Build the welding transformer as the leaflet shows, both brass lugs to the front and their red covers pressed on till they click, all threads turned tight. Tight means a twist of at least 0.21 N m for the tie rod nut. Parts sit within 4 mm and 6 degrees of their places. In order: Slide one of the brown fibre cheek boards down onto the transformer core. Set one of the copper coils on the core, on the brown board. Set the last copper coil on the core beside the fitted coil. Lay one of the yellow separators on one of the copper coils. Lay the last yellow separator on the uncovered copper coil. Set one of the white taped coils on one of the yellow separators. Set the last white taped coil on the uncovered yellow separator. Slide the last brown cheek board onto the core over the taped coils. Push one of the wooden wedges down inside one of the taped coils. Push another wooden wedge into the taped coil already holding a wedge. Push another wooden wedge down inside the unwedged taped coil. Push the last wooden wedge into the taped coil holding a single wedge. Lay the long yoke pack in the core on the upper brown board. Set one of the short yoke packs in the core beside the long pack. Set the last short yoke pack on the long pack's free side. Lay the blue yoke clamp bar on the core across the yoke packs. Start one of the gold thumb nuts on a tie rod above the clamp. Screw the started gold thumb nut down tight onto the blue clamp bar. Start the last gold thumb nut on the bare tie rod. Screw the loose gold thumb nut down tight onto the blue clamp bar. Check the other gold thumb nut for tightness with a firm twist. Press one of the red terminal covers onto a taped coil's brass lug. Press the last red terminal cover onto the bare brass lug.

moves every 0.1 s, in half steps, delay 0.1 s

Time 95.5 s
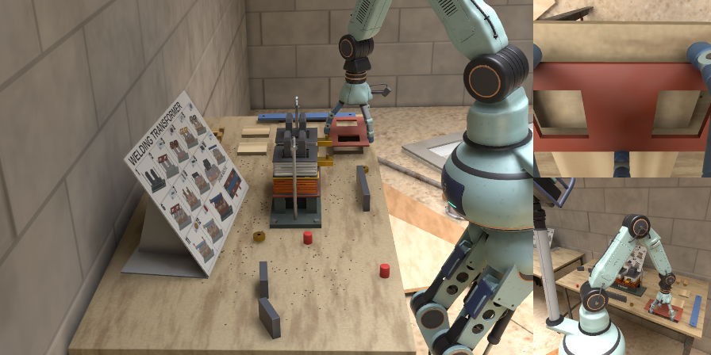C525 R555686724501600500446500416140t500419646i564531649m429540646e588550686

R483424406
R482424404
R480424404
R479424406
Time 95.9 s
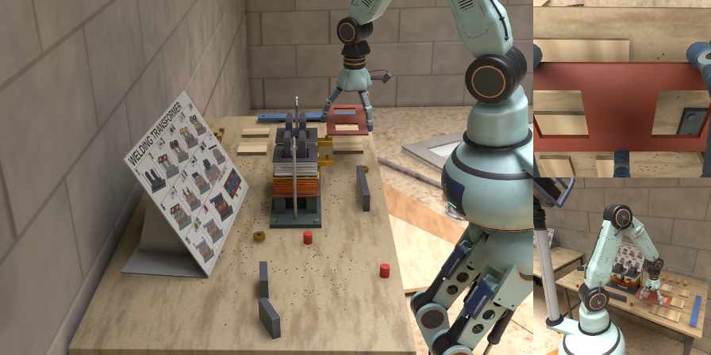C525 R552670704501600500446501416140t500419646i564531649m429540646e600541669

R477424408
R471424409498502500500
R465424410
R457430409
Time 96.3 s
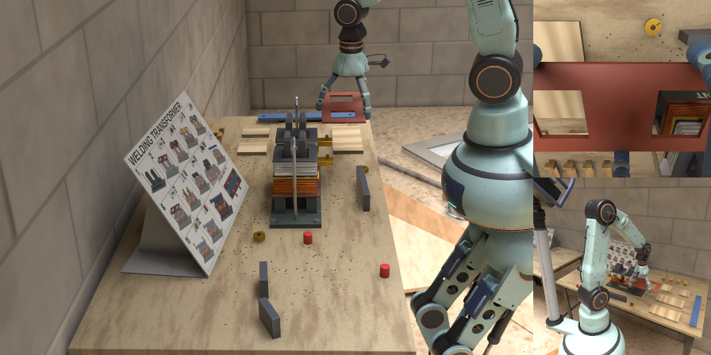C525 R546653684501600501446501416140t500419646i564531649m429540646e611537660

R447436409496500501500
R436446408
R430458409
R424472408
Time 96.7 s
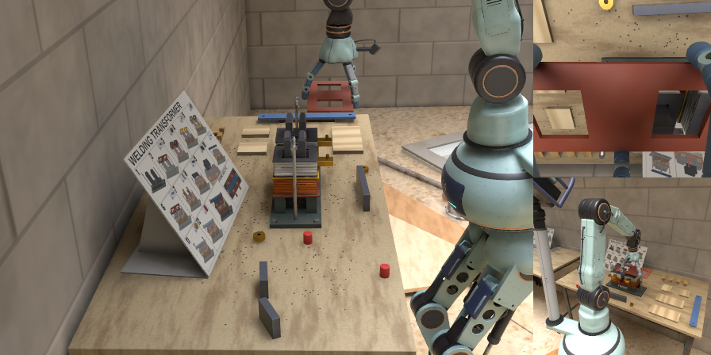C525 R535640664501600501445501416140t500419646i564531649m429540646e610538658

R420484408
R426504418498502502500
R438526434
R460540459
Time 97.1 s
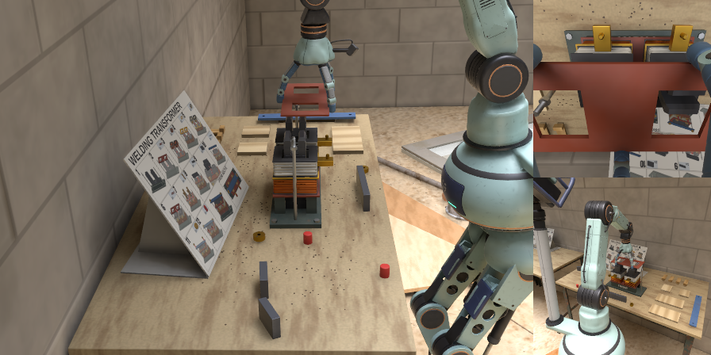C525 R519639646500600501445501417140t500419646i564531649m429540646e596542655

R479542481
R493528493
hold
hold
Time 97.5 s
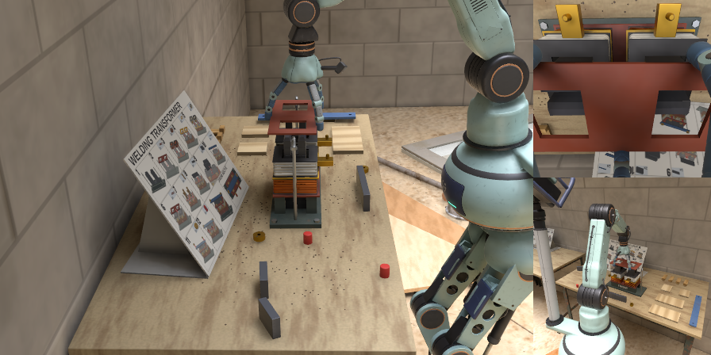C525 R515646642500600500445500417140t500419646i564531649m429540646e592544654

hold
R503510504500498500500
R503520504500496500500
R503526504
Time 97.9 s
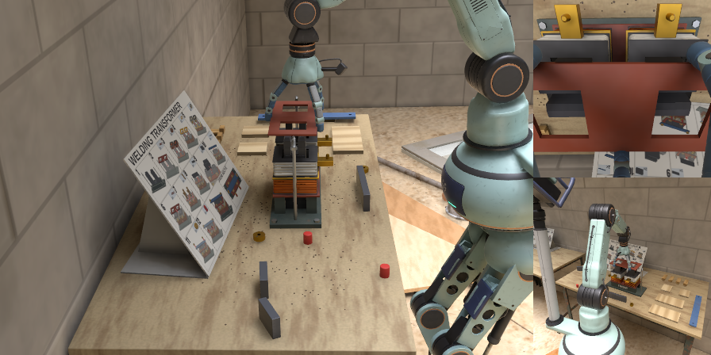C525 R516647642500600500446500416140t500419646i564531649m429540646e591545654

R502530502
R500542500
R500550500
R500548500
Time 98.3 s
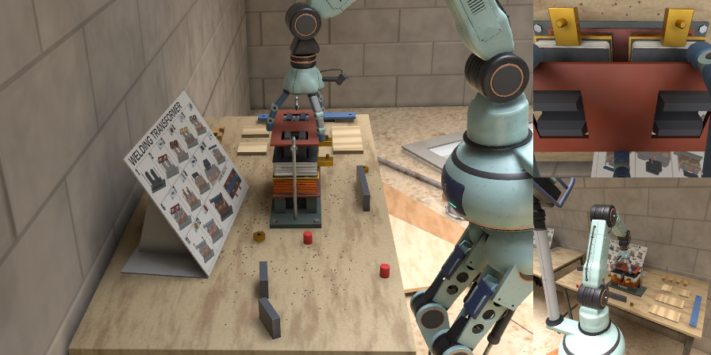C525 R516655642500600500446500416140t500419646i564531649m429540646e587547653

R500540502
R500522500500500500500
hold
hold
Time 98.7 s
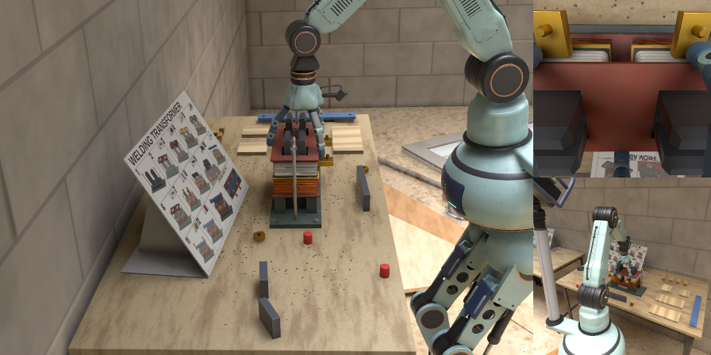C525 R516662643500600500446500416140t500419646i564531649m429540646e584548653

hold
Ri489497502
R500498500t500502501i495501501m513493504
Rt500496498i506508497m501500500
R500498500t500492496i514512493m494504496
Rt500491496i514513493m492505496
Rt500493497i511512493m492505496
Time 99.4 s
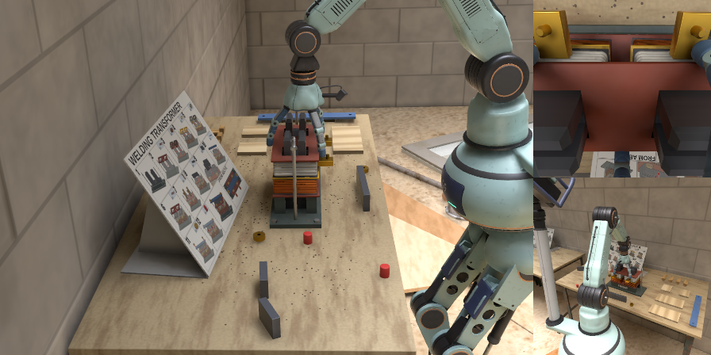C525 R516662642500600500446500416142t500414643i572538646m427542644e584548653

Rt500501501i494499502m498501500
R500480500498500502500t500519505i489495504m510494504
R500452502499502506500t500522505i490494505
R497422507497512519500t500511503i492496502m510494504
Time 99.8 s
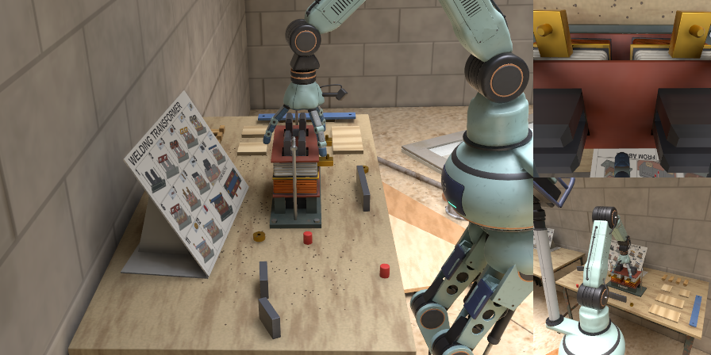C525 R516659642499600499446499416142t500420645i570540645m427542644e588546653

R492400513495526533500t500499501i488493501m510494502
R484400527490540542500t500495500m512493501
R473416538486550546500t500499500i490494500m510494500
R458442548482556543500t500508500i491494500m509495500
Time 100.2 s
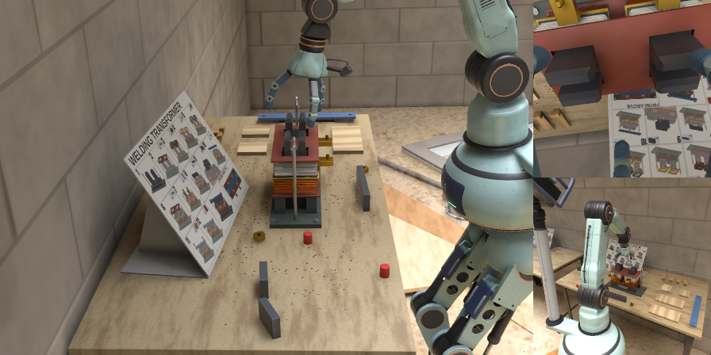C525 R512639647473596497431478431125t500424647i558534647m440534647e607538657

R450464558479560539500t500510500i490494500m510495500
R443484565477562536500t500510500i490494500m510494500
R441500569475562534500t500509499i490495500m510494500
R440518573470560533500t500508500i490495500m510494500
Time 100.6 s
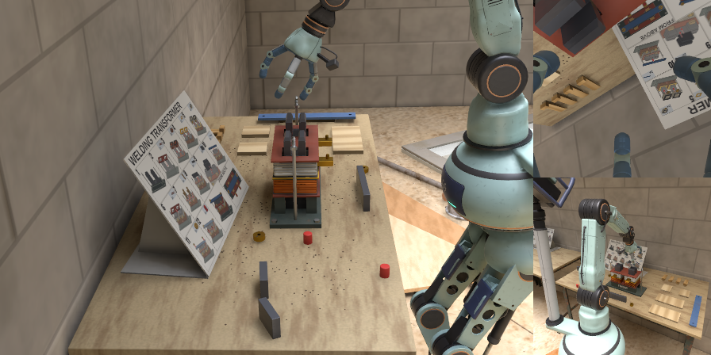C525 R500632659445584501419448473101t500435647i547527647m451528647e609538658

R440530575468560531500t500508500i490494500m510494500
R447532568470552529500t500509500i490494500m510494500
R459530552475538524500t500510500i490494500m510494500
R470530545480530517500t500510500i491495500m511494500
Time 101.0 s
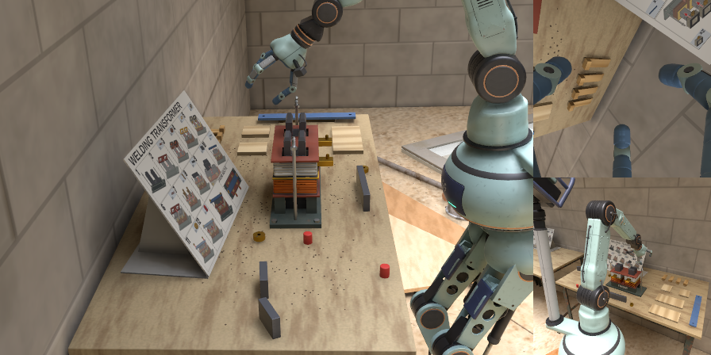C525 R488636673432573508429432516079t500444647i537521647m461522647e601540660

R472532544478528517500t500511500i495497500m505497500
R461544556469536525500t500512500i496498500m505497500
R451560570460544532500t500512500
R449572580459542536500t500502499i496498499m504498499
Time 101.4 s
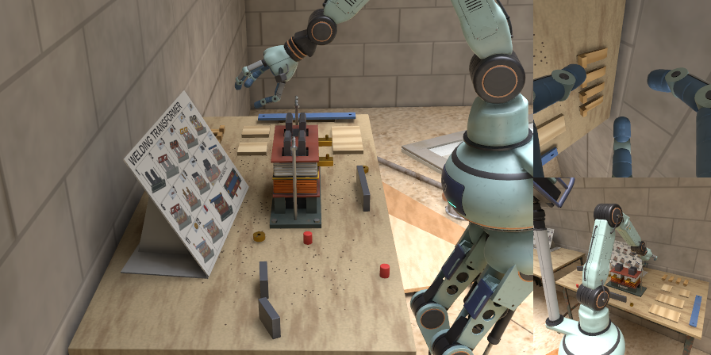C525 R480643683424564513447428545058t500458647i529517647m470517647e590545663

R449582582459534536500t500504499i493496498m508495498
R452592574458520534500i498499499m502499499
R454600561460508534500t500508498i495497498m505497498
R458606544467500527500t500503500i504502501m496502501
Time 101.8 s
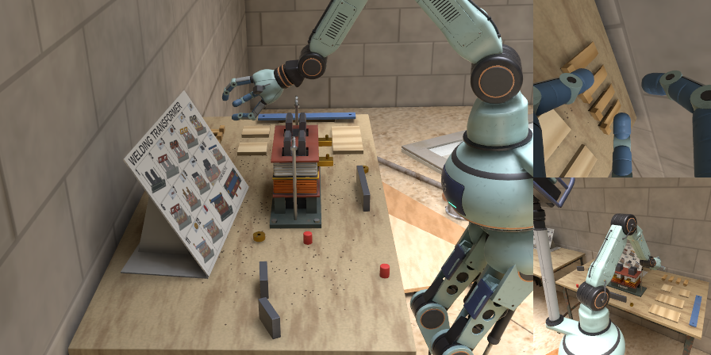C525 R467662701412546514481441578045t500465646i524514646m476514646e565565677

R460608530472496518500t500502501
R466592517483496508500
R477566507492498503500
R488534500
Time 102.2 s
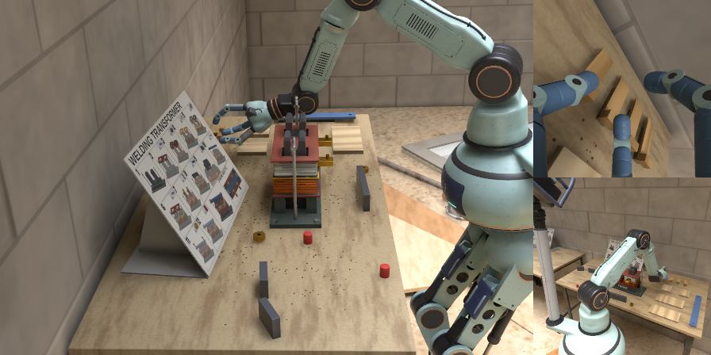C525 R459683707408538505485454587047t500468647i527516646m473516646e553584686

R496512499
hold
hold
R493512497
